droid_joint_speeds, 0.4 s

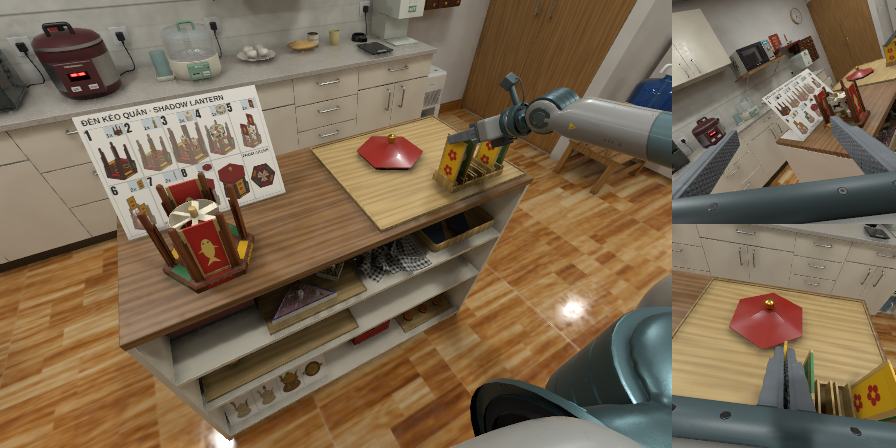R joints 89 90 -96 94 -97 31 9, 646 -672 159, 79 1 -61, 0 -100 0, 3. L joints -3 40 54 118 -69 78 -52, 465 473 293, 75 -66 -7, -64 -70 -32, 128. Torso joints 722. Base. Head -28 45. Camera 126 -39 581, 63 -33 -70, -46 -89 0

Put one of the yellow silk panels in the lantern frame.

[0.13, -0.03, 0.24, 0.37, -0.48, 0.48, 0.68, 1.00, 0.00, 0.00, 0.00, 0.00, 0.00, 0.00, 0.00, 0.00, 0.000, 0.000, 0.000, 0.000, 0.00, 0.00]
